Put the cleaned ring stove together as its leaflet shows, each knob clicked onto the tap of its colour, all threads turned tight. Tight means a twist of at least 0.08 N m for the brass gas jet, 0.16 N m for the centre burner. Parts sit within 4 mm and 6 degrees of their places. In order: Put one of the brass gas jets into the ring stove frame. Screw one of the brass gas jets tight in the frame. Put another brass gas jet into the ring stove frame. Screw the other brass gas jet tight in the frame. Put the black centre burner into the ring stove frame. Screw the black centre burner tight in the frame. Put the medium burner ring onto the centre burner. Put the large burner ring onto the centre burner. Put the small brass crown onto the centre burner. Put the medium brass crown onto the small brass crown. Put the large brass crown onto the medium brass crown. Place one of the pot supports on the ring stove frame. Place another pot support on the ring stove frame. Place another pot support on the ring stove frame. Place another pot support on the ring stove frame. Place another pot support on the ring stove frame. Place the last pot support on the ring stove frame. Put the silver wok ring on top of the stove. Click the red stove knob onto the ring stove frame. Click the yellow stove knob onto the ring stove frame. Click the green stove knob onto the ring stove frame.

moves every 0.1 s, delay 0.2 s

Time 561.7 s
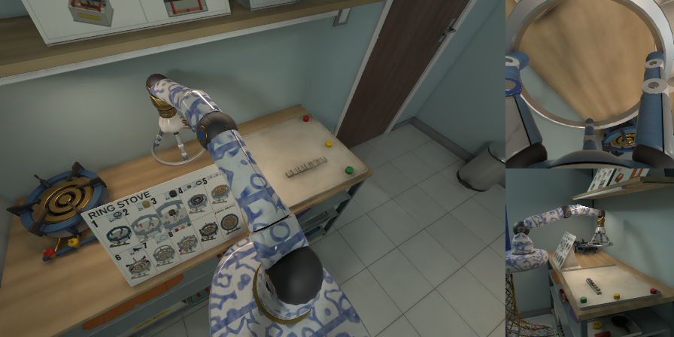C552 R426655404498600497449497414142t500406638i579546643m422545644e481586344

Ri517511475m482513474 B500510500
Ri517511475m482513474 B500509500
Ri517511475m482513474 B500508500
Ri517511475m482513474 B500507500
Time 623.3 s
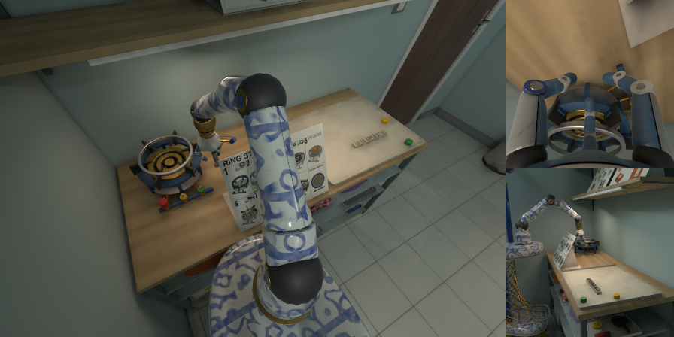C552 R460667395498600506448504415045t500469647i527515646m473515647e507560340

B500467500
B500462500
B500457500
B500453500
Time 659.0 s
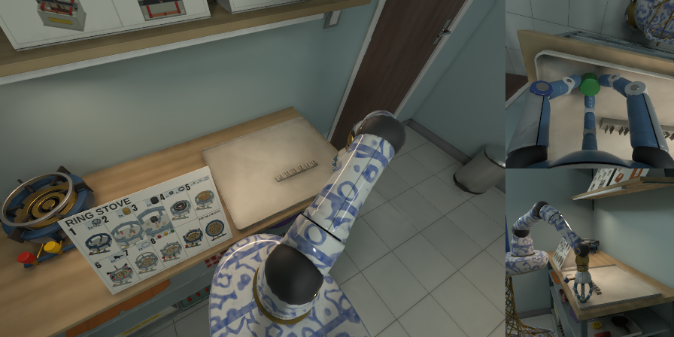C552 R600691396500600500401500485030t500476647i521512647m481511647e571581336

Rm526485483
Ri475486485
Rt500519491
hold
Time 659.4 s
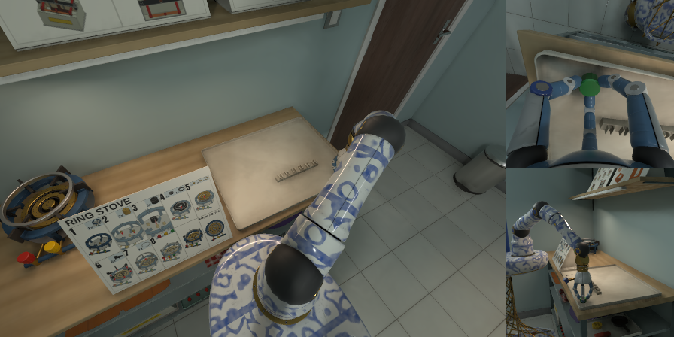C552 R600691396500600500401500485027t500478645i519511646m483510646e571581336

R499499500
R495494501
R489488502500502500500
R478485503500504500500
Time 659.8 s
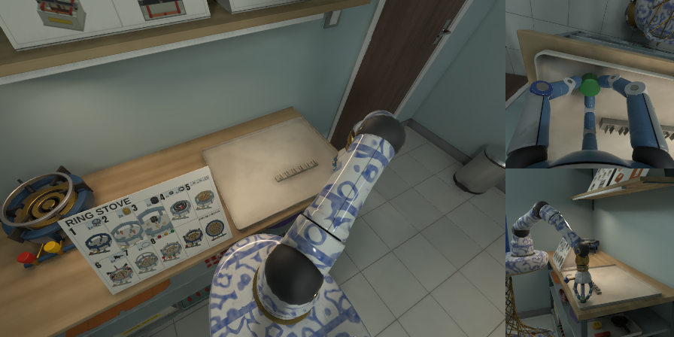C552 R599691396500600500401500485027t500478646i519511646m483510646e570581336

R468486505500506500500
R459488506500507500500
R453488507500508500500
R448488508500509500500
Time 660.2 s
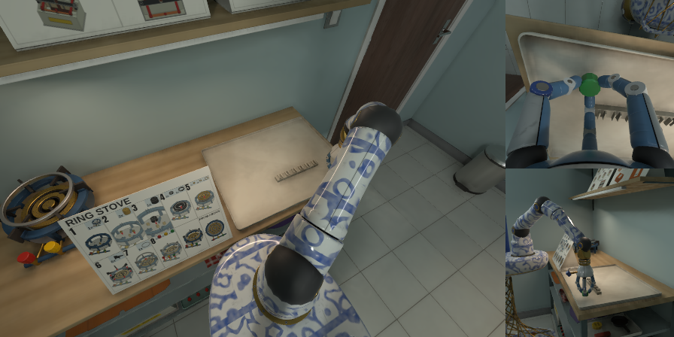C552 R587685398500600500400500493027t500478646i519511646m483510646e564573337

R447489508500509500500
R447489508499509500500
R447488509499509500500
R447488509500509501500
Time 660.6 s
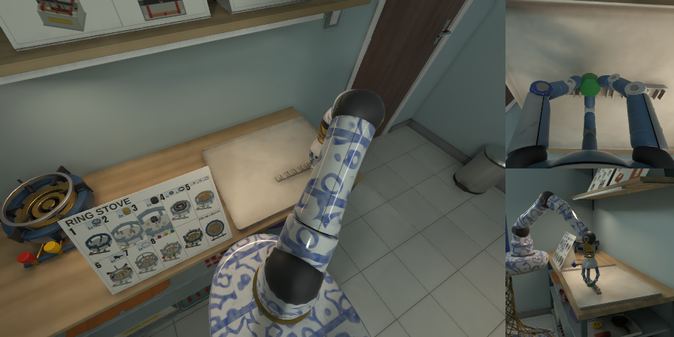C552 R566680401501600500400501505027t500478646i519511646m483510646e551566340

R447489508500509501500
R448489508500509500500
R447489508499509500500
R447488509500509500500
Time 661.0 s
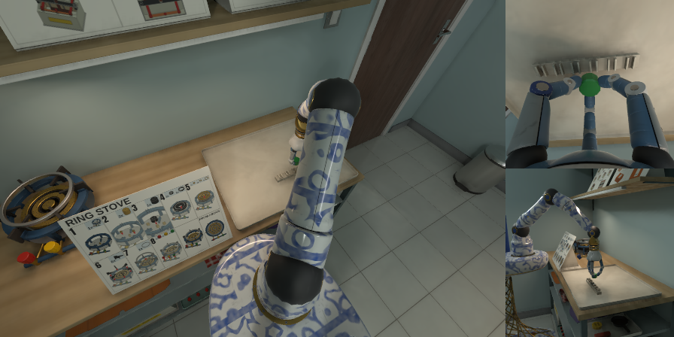C552 R543676404500600500402500519027t500478646i519511646m483510646e538562341

R448488509500509500500
R447489508500509500500
R447489508500509501500
R447489509500509501500
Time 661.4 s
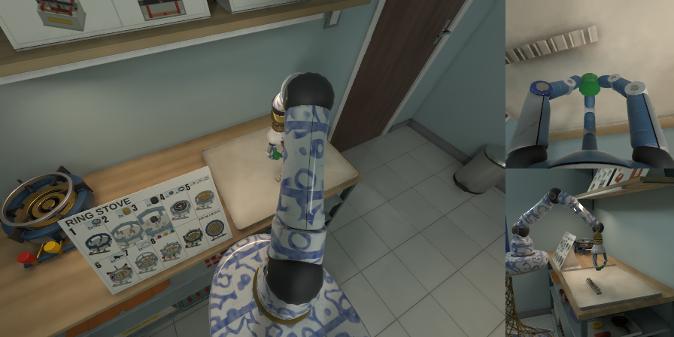C552 R521671408501600500405500531027t500478645i519511646m483510646e525561342

R447489508500509500500
R450490508500508500500
R456490507500508500500
R463492506500507500500
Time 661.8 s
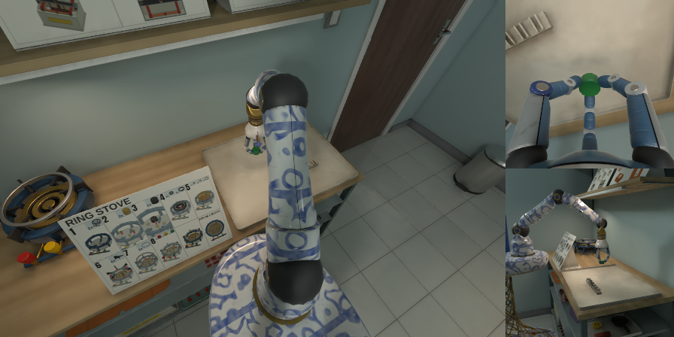C552 R500667411500600500410500543027t500478645i519511646m483510646e514562343

R470494505500505500500i476485485m525486484
R477495503500503501500
R485496502500502501500
R492498501
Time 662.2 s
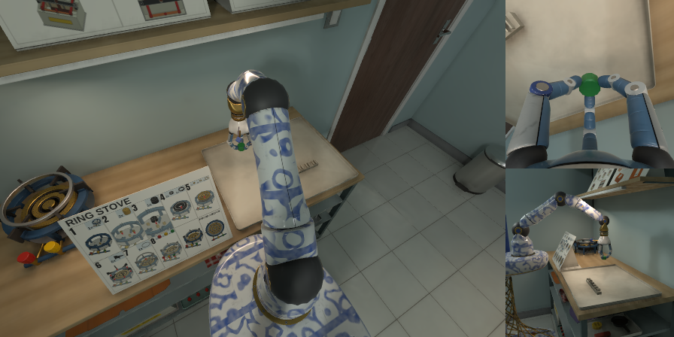C552 R486664413500600500414500550027t500478645i519511646m483510646e507565343

R497500501500501500500
Rt500514494i482488490m518489490
Rt500513494i483489491m518490490
hold
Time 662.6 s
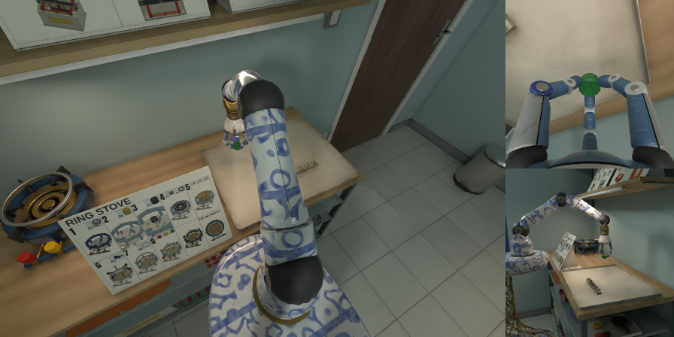C552 R484663413500600500414500552027t500478646i519511646m483510646e506565344

hold
B500501500
B500505500
B500511500
B500517500
B500523500
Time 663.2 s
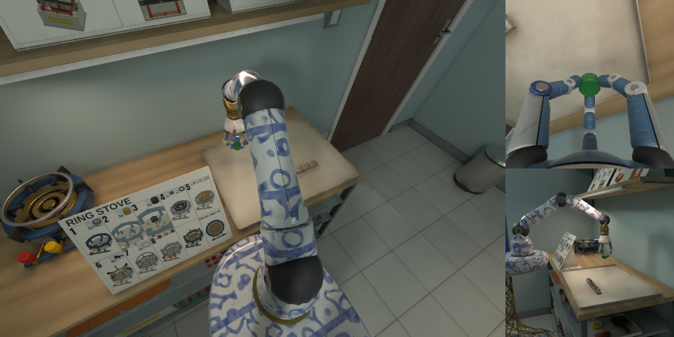C552 R484663413500600500414500552027t500477646i519511646m483510646e505565343

B500529500
B500535500
B500540500
B500544500
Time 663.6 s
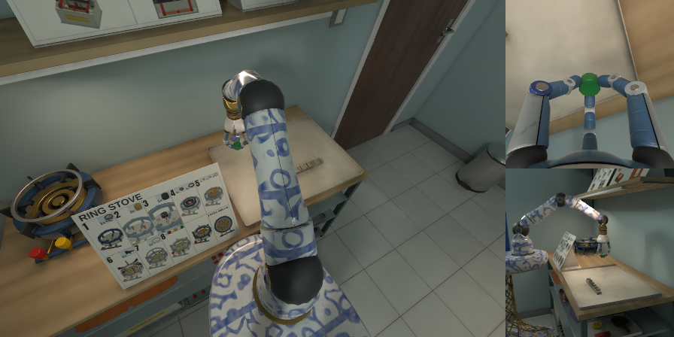C552 R484663413500600500414500552027t500477646i519511646m483510646e504565342

B500548500
B500553500
Rm517489491 B500556500
B500558499
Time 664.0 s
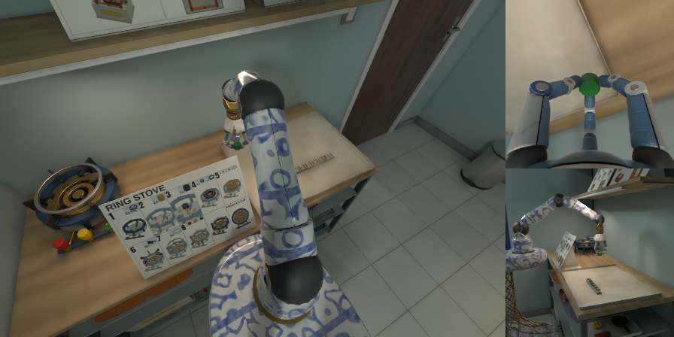C552 R484663413500600500414500552027t500477646i519511646m483510646e503565342

B500559499
B500560500
B500561500
B500562500
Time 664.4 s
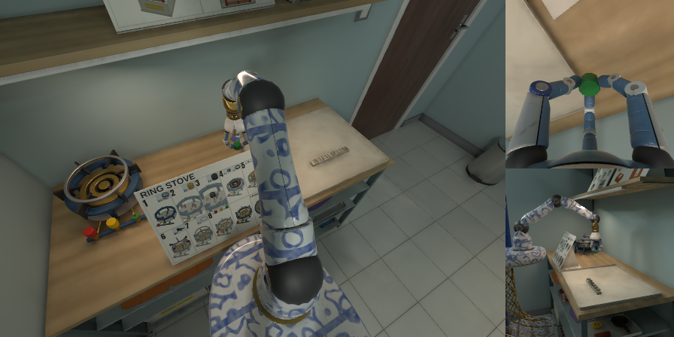C552 R484663413500600500414500552027t500477646i519511646m482509646e503565342

B500561500
B500560500
B500557500
B500555500
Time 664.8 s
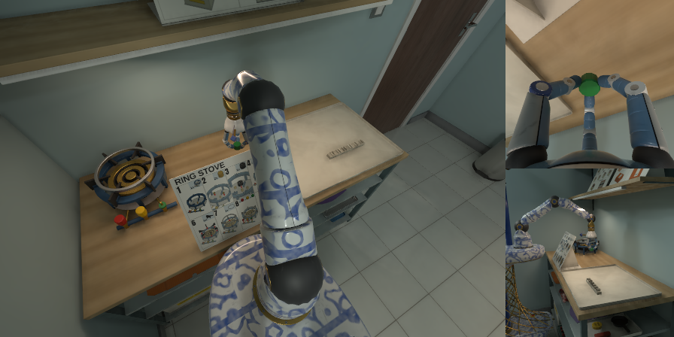C552 R484663414500600500414500552027t500477646i519511646m482509646e503565342

B500552500
B500549499
B500544500
B500540500
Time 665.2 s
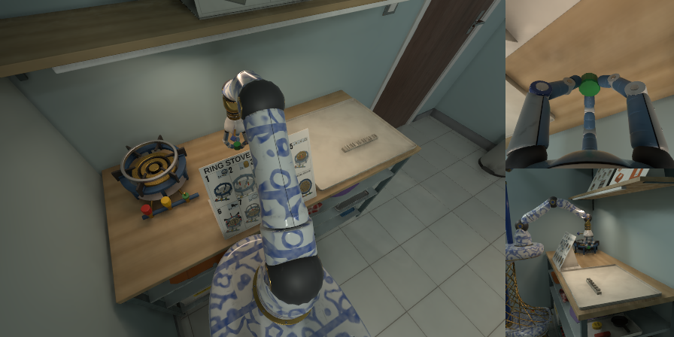C552 R484663414500600500414500552027t500477646i519511646m482509646e504565343

B500534500
B500529500
B500524500
B500518500
